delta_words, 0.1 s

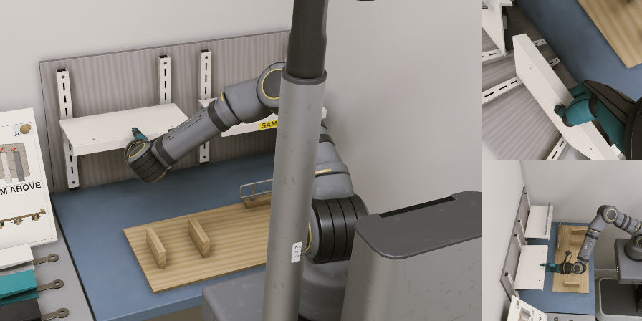R -206 766 1349, -39 -29 87, 3 94 33, 1, tips 17 42 99, 18 57 107, 3 54 106. Base. Camera 1775, 2 53 85, 100 -4 0

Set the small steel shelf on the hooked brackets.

R down 13 near 1 tipaway 5 tipleft 2 close 1t503525479i499490499m501489496 B500500500
